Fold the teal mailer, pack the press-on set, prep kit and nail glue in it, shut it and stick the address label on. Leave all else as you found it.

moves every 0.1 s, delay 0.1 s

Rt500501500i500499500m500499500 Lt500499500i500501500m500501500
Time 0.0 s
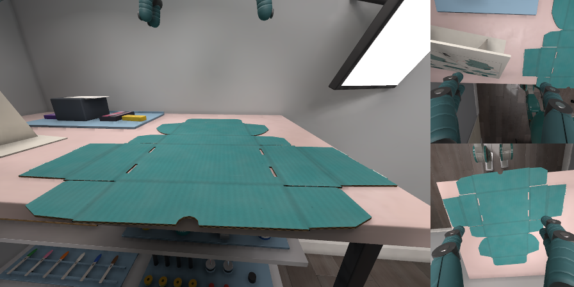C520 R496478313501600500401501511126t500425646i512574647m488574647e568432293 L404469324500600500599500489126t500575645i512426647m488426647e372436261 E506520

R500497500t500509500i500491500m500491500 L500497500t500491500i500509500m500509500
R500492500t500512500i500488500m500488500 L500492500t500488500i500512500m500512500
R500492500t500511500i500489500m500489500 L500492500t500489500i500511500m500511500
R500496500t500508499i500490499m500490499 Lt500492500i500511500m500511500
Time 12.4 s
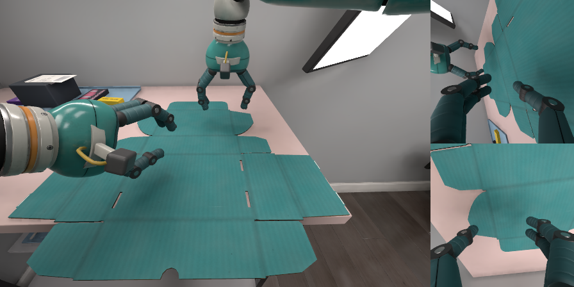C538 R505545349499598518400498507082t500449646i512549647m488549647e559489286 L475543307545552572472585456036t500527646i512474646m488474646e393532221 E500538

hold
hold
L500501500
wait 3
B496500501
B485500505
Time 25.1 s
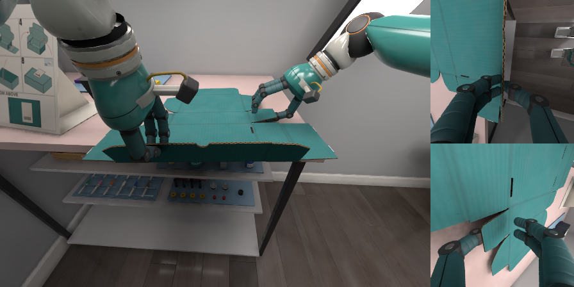C538 R532554352438577517422437499040t500471645i512528646m488527646e591508270 L475546304501596530496530405000t500507645i512493646m488493646e405509267 E500538

L500501500
hold
R500500500 L500499500500500500500
hold
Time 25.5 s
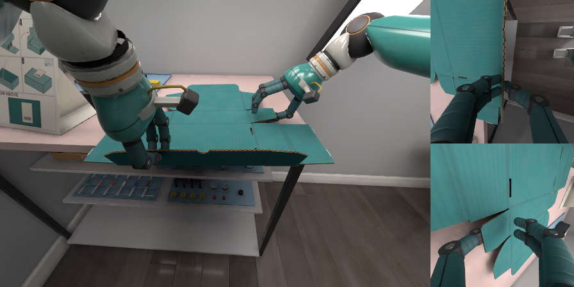C538 R532554352438577517422437499040t500471645i512528646m488527646e591508270 L475548304501595531496531405000t500507645i512493646m488493646e404509266 E500538

R500499500
R500498500
Rt500501500
hold
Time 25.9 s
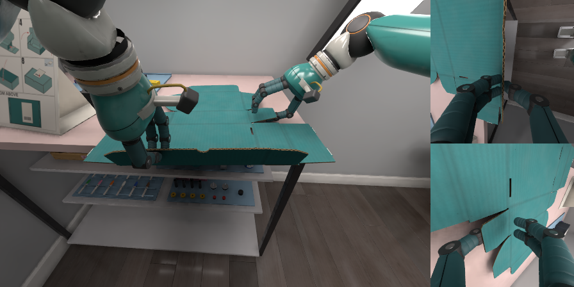C538 R532553352438577517422437499040t500471645i512528646m488527646e591507270 L475547304501595531497531405000t500507645i512493646m488493646e404509266 E500538

hold
Lt500487493i500511495m500509496
Rt500501500 L500500500t500497499i500503499m500502499
L500499500t500501500i500499500m500499500
L500497499t500502500i500498500m500498500
L500490497t500503500i500497500m500497500e498490506
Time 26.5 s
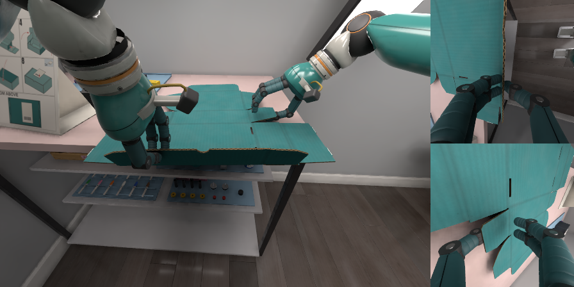C538 R532553352438577517422437499039t500471645i512528646m488527646e591507270 L475547304501595531496531405000t500509646i512492646m488492646e404509266 E500538

L500483495t500505500i500495500m500495500e495480511
L500480497500503501500t500515499i500486500m500486500e495473513
L501481501499508502500t500521499i500479500m500479500e496472513
L504486509499517504500t500525500i500474500m500473500e499474513
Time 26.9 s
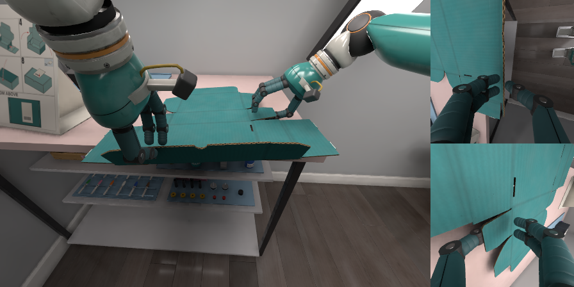C538 R532553352438577517422437499039t500471645i512528646m488527646e591507270 L475541302501595531494531405012t500516646i512486646m488486646e403502270 E500538

R500501500 L506492518498525507500t500523500i500476500m500475500e503479512
L507495526498532509500
L508497529498536509500t500508500
L509499530498538510500m500497500
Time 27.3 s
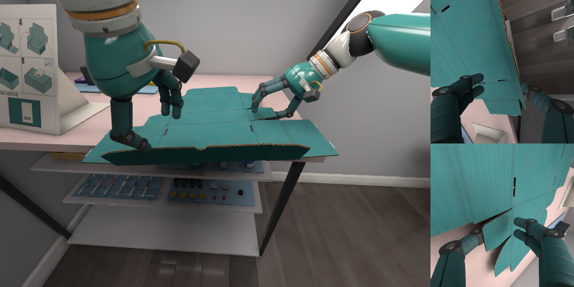C538 R532553352438577517422437499039t500472645i512528646m488527646e591507270 L477537309503596529459527413067t500543645i512458647m488458646e404492275 E500538

L509499531499538510500
L509498531499538510500
L509499530498538510500e518491510
L508502527498535509500
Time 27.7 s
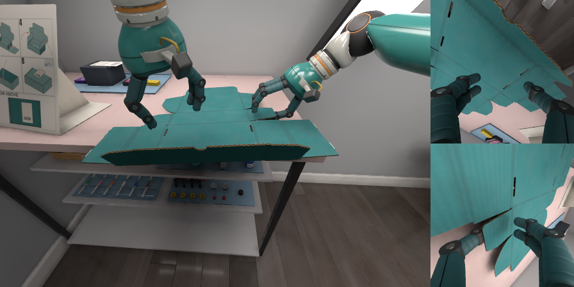C538 R532553352438577517422437499039t500472645i512528646m488527646e591507270 L481536322504597525416517448073t500546646i512455647m488455646e410485280 E500538

L507505524499530507500
L505509520500525506500
L504513515500520505500
Rt500499500 L503518510500513504500
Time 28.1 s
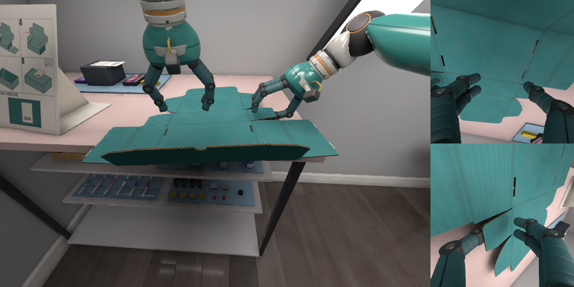C538 R532553352438577517422437499039t500472645i512528646m488527646e591507270 L485539333504598521401506491073t500546646i512455647m488455646e417483284 E500538

L502522506500507502500
L500526502500503501500
L500527500
L500526500
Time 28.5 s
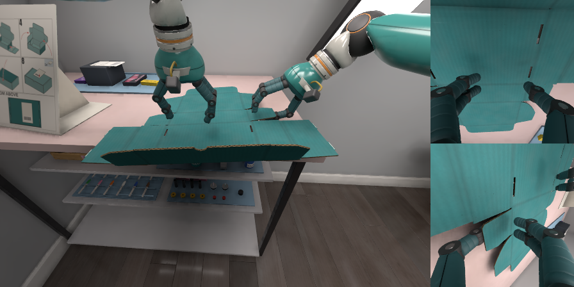C538 R532553352438577517422437499040t500471645i512528646m488527646e591507270 L486548336503598520400502504073t500546646i512455647m488455646e421486284 E500538

L500522500
Rt500501500 L500518500
L500514500
L498512500
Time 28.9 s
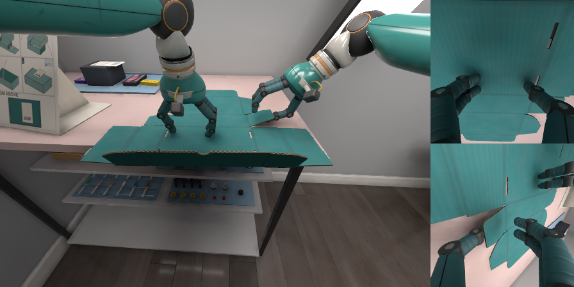C538 R532553352438577517422437499040t500470646i512528646m488527646e591507270 L486557336504598520400503505073t500546646i512456646m488455646e422491283 E500538

hold
L498511499500500502500i500497502
hold
hold
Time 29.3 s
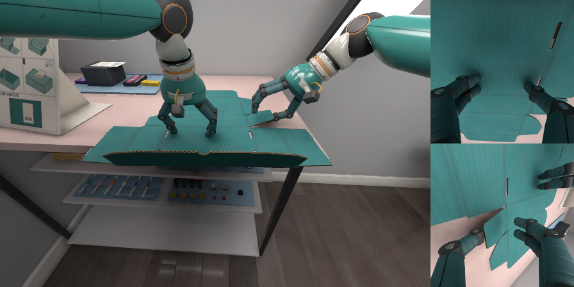C538 R532554352438577517422437499040t500471646i512528646m488527646e591508270 L486557336505598521400504505073t500546645i512457645m488455646e422492283 E500538

R494493503501499492500t500502500 L497512500i500496503
R487489505501498484500e494481515 L497514500
R483487505501499481500 L497515500i500495503
R484490504501501480500 L497516500
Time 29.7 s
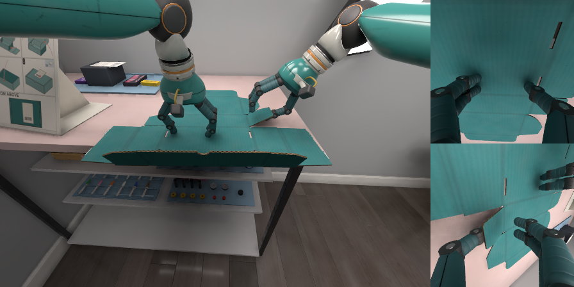C538 R530552352447583516416446498039t500471646i512528646m488527646e589504274 L486557336505598521400505505073t500546645i512457645m488455646e421492283 E500538

R484492503501501479500 Li500494503
R484493503501501479500
R484495503501502479500 Li500493503
R483497503501502480500
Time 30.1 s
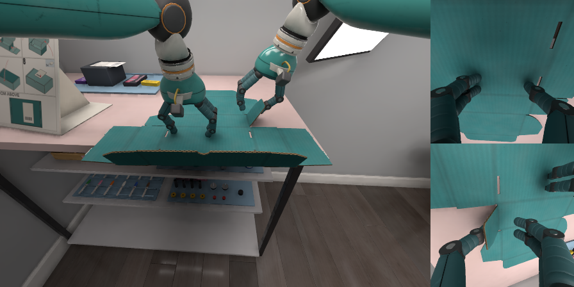C538 R524548353475595518403475498039t500471646i512528646m488527646e581496281 L486557336506598521400505505073t500546645i512457646m488455646e421492283 E500538

R483499504501502480500 Lt500500501i500492503
R484501504502502480500
R490501503501501487500
L498517500i500491503
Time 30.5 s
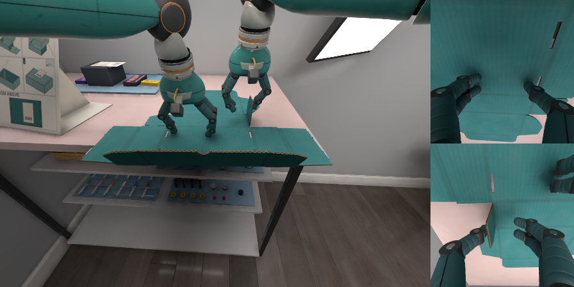C538 R518548353505598520400505501039t500471646i512528646m488527646e565490286 L486557336506598521400505505072t500546645i512457646m488455646e421492283 E500538

R501500502500500500500
hold
Rt500501499 Lt500501500i500490502
Li500489502
